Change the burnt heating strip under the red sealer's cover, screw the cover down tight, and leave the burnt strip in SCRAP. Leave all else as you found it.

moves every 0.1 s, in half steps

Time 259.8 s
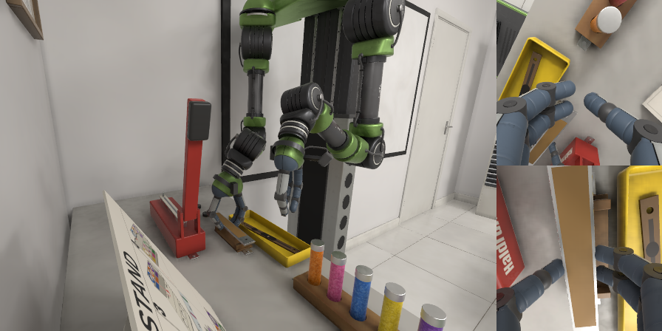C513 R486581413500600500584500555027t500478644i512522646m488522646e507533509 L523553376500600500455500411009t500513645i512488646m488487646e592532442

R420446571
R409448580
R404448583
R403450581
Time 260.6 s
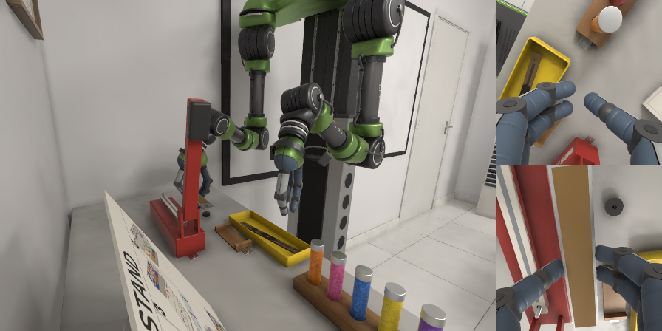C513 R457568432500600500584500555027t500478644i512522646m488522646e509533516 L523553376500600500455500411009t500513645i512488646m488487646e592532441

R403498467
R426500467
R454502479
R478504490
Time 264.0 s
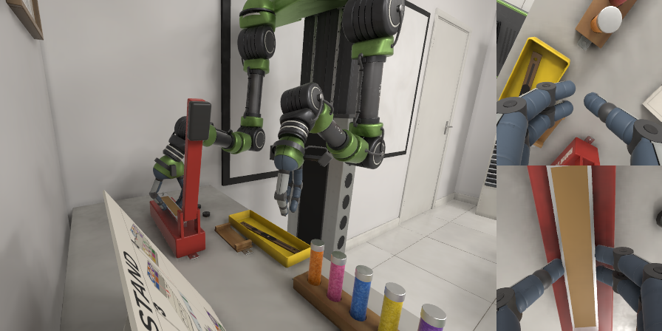C513 R442575427500600500583500556027t500478645i512522646m488522646e503533508 L523553376500600500455500411009t500513645i512488646m488487646e592532442

Rt500499500i500501500m500501500
R499500502500500500500t500498500i500502500m500502500
R499500502501500498500t500497500i500503500m500503500
R499496502t500496500i500504500m500504500
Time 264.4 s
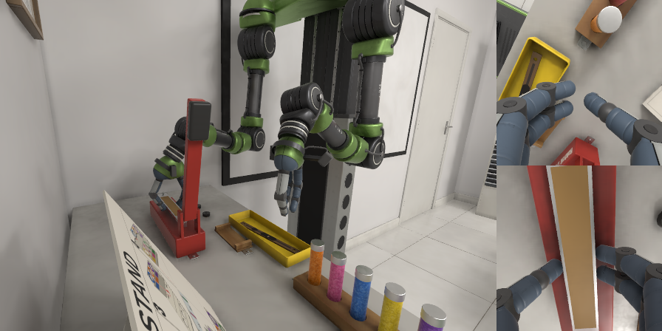C513 R442575427500600501583500556033t500475645i512525646m488524646e503533508 L523553376500600500455500411009t500513645i512488646m488487646e592532442

R501480502t500492500i500507500m500508500
R507464506i500507500
R523462521500502500500
R545472540500506500500
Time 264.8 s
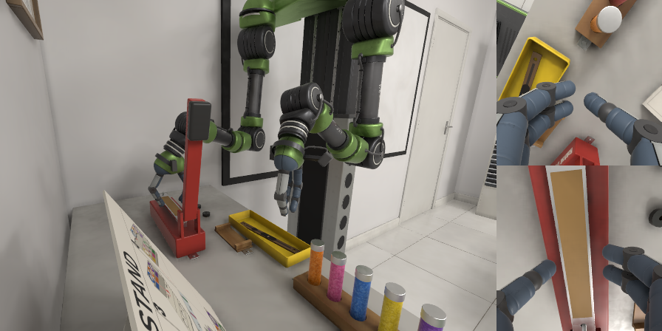C513 R444571428500600500583500555047t500468645i512531646m488531646e503533508 L523553376500600500455500411009t500513645i512488646m488487646e592532442

R570488563500510500500
R586502580500514500500
R591522590
R587544591500508500500
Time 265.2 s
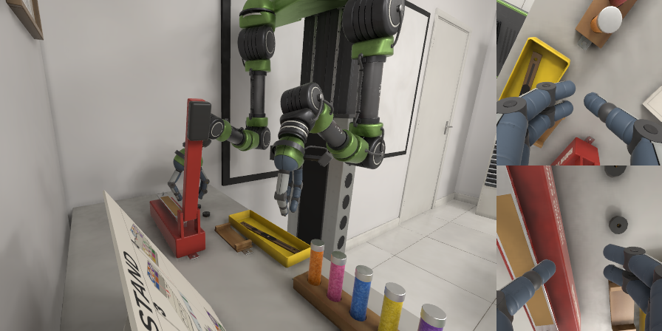C513 R456571439500600500587500550048t500467645i512532646m488532646e511533520 L523553376500600500455500411009t500513645i512488646m488487646e592532442

R572560578
R555570563
R536566541
R521554522
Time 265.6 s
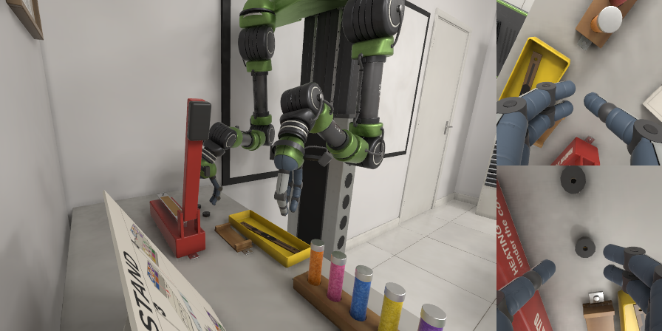C513 R464582448500600500587500549048t500467645i512532646m488532646e517531534 L523553376500600500455500411009t500513645i512488646m488487646e592532441

R510536509
R503518503
hold
hold
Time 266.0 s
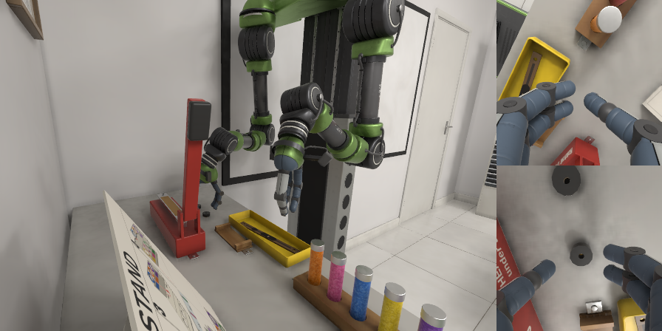C513 R465585449500600500587500549048t500467645i512532646m488532646e517530535 L523553376500600500455500411009t500513645i512488646m488487646e592532441

hold
R501514502t500503500i500496500m500496500
R501526502t500511500i500489500m500488500
R501536502i500489500
R499534502t500511500i500489500m500488500
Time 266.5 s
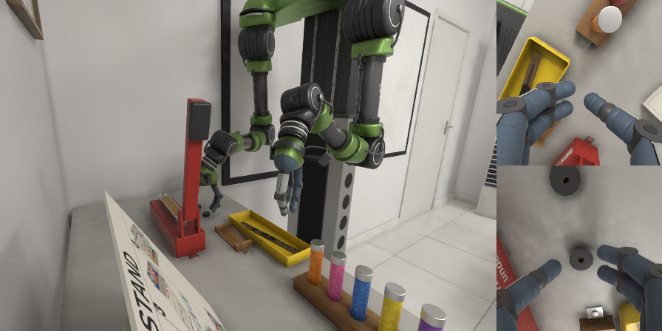C513 R465588449500600500587500549031t500475645i512524646m488523647e517530535 L523553376500600500455500411009t500513645i512488646m488487646e592532441

R500524500t500500501i500499500m500499500
Rt500505499i500496499m500496499
Rt500504500i500496500m500496500
Ri500496500
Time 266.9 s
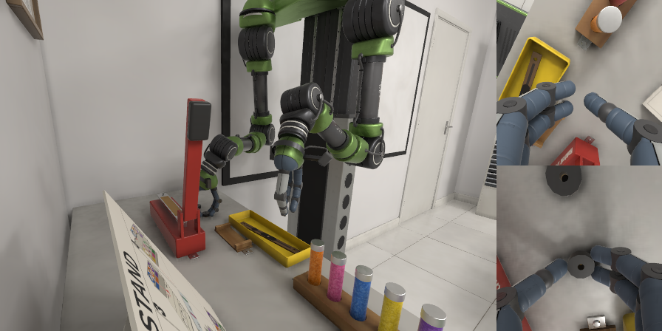C513 R464591449500600500587500549021t500481645i512519646m488518646e517530535 L523553376500600500455500411009t500513645i512488646m488487646e592532441

R501500502t500499500i500501500m500501500
Rt500505498i500498499m500497498
Rt500511496i500493498m500492497
R502496501t500514494i500490496m500489496
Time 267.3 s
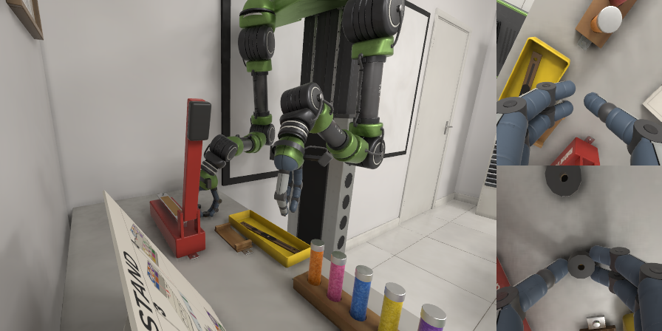C513 R465591449500600500587500549019t500482645i512518646m488518646e517530535 L523553376500600500455500411009t500513645i512488646m488487646e592532441

R502472501t500512495
R501444496500498500500t500512495i500489496m500489496
R499422483500490500500t500511496i500489497m500488496
R497414466500478500500
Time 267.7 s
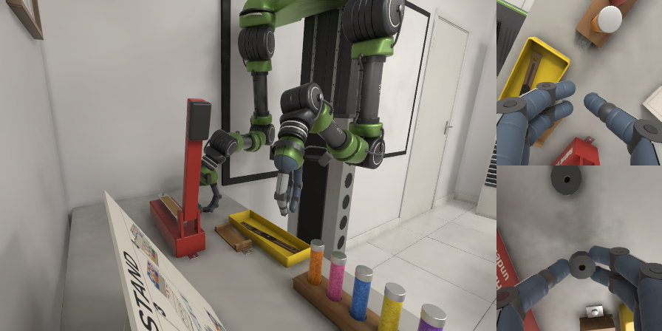C513 R464585448500600500587500550017t500483644i512518646m488517646e517531535 L523553376500600500455500411009t500513645i512488646m488487646e592532441

R497416445500466500500
R495420430500458500500
R494428419500454500500
R491436414498454499500
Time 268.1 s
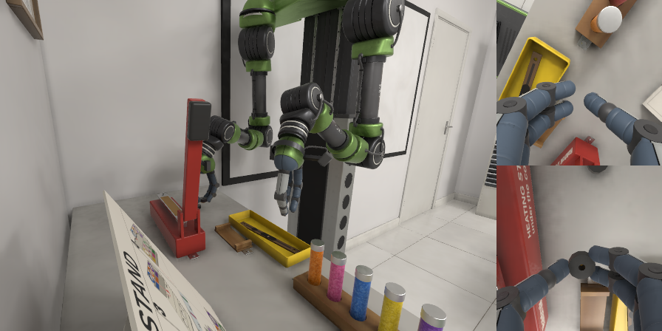C513 R464573439500600501576500565017t500483644i512518646m488517646e514532527 L523553376500600500455500411009t500513645i512488646m488487646e592532441

R487448405498464499500
R481460397498476499500
R476476387
R471486382
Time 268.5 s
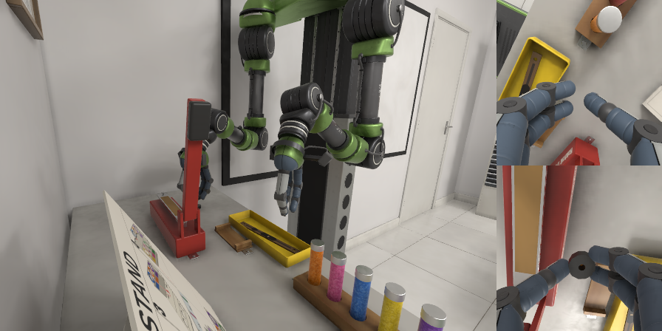C513 R461566424500600500564500577017t500483644i512518646m488517646e507533513 L523553376500600500455500411009t500513645i512488646m488487646e592532441

R471492388500498500500
R476496402
R485502429
R490510456
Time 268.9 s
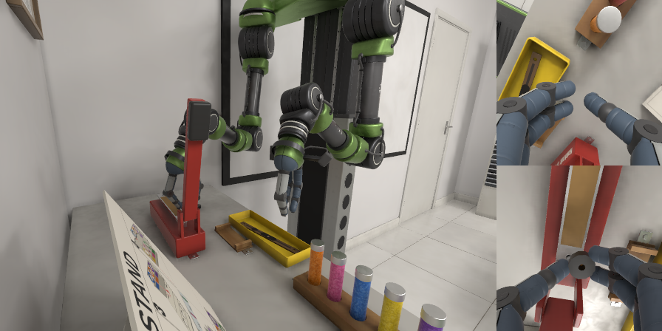C513 R457566408500600501563499577017t500483644i512518646m488517646e501532498 L523554376500600500455500411009t500513645i512488646m488487646e592532442

R495510480
hold
hold
hold
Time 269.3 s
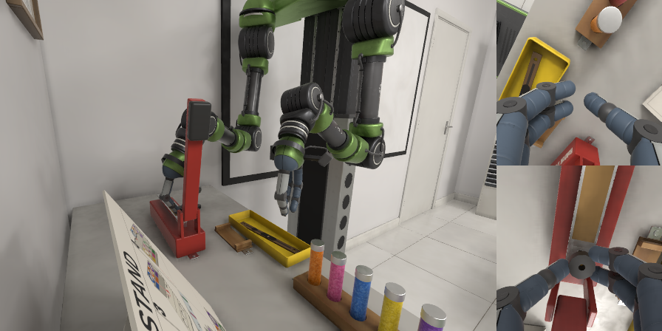C513 R456567405500600500563500577017t500483644i512518646m488517646e500531496 L523553376500600500455500411009t500513645i512488646m488487646e593532442

hold
R500500500502500501500
R500504500504500499500
R498506499507508498500
R498508501506524500500
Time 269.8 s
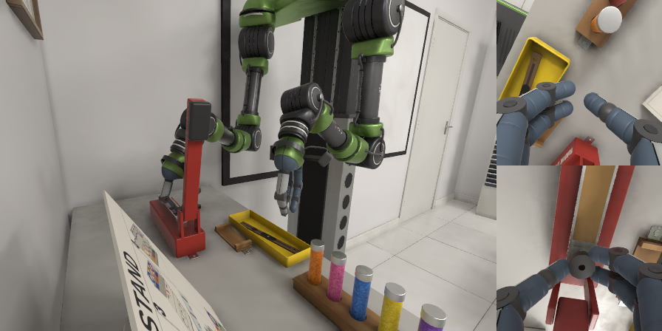C513 R456568405501600502565498576017t500483644i512518646m488517646e500531495 L523553376500600500455500411009t500513645i512488646m488487646e592532442

R499510502504540499500
R501510502502550501500
R501508502500554500500
R499510502500556500500
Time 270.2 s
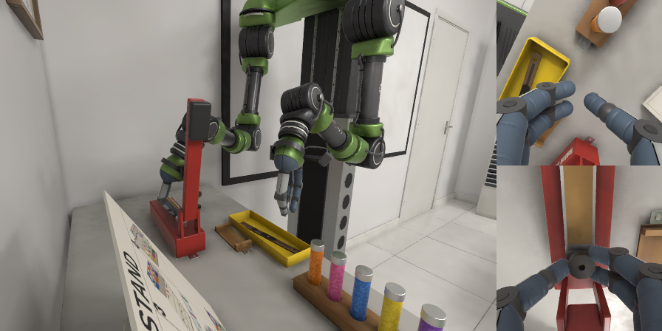C513 R456570405502600503581496558017t500483644i512518646m488517646e499530493 L523553376500600500455500411009t500513645i512488646m488487646e592532442

R499508502500556500500
R499506502500556500500
R499502504499556502500
R499500502499558502500
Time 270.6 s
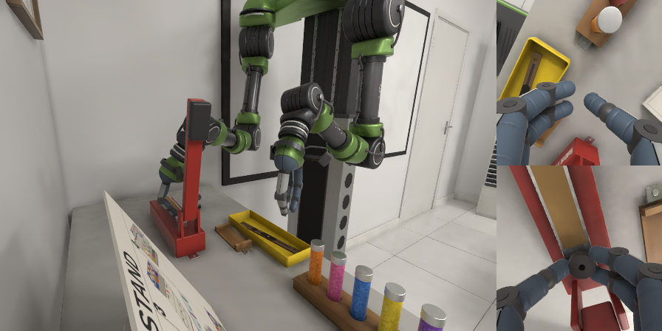C513 R456570405503600503595497532017t500483644i512518646m488517646e499530490 L523553376500600500455500411009t500513645i512488646m488487646e592532442

R499500502499548502500
R499496502502532501500
R499494502
hold
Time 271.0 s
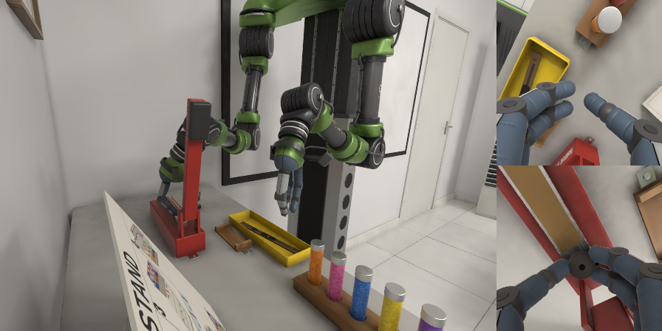C513 R456570405503600503599497515017t500483644i512518646m488517646e499529488 L523553376500600500455500411009t500513645i512488646m488487646e592532442

R499496502500502500500i500488495
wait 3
Rt500505498i500494498m500494498
R501498502500496500500t500501500i500500501m500499500
R501498502498490501500t500499500i500501500m500501500
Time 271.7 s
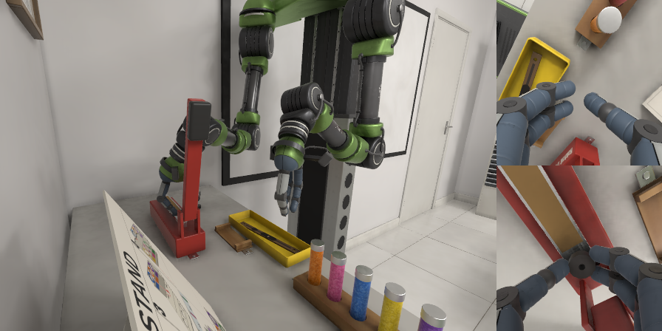C513 R456570405503600503599497515020t500482644i512519647m488518646e499529488 L523553376500600500455500411009t500513645i512488646m488487646e592532442

R505500504498484501500t500497500i500502500m500503500
R509500507498474501500t500496500i500503500m500504500
R516500511498468501500t500491500i500508500m500509500
R521500514497462503500t500483501i500516500m500516500
